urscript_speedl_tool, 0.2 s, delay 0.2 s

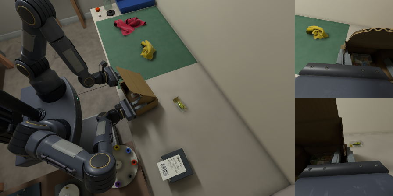R -53 717 360, 86 12 49, 50 0 -87, 18. L -153 676 523, 78 44 45, 50 0 -86, 2. Base. Camera 820, -4 88 48, 100 4 0

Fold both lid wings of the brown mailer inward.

speedl(in_tool([0.000, 0.000, 0.000, 0.00, 0.00, 0.00]), a=5) # right
rq_move(255) # right
speedl(in_tool([0.002, -0.003, -0.001, 0.02, -0.01, 0.01]), a=5) # left
rq_move(204) # left
set_base([0.000, 0.000, 0.00])
